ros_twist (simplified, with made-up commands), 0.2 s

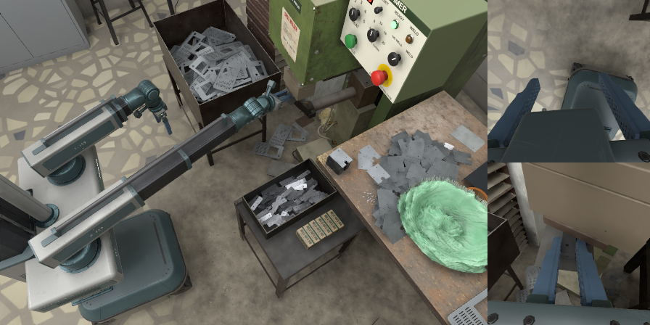R 974 155 905, 81 38 -45, 43 -90 1, 19. L 445 313 775, 0 0 -100, 34 -94 0, 80. Camera 494 -677 2008, 15 47 -87, 93 -37 -5

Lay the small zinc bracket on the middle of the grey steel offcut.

right_twist: {linear: {x: 0.009, y: 0.004, z: -0.009}, angular: {x: 0.00, y: 0.04, z: 0.00}}
right_gripper: {position: 0.000}
left_twist: {linear: {x: 0.000, y: 0.000, z: 0.000}, angular: {x: 0.00, y: 0.00, z: 0.00}}
left_gripper: {position: 0.080}
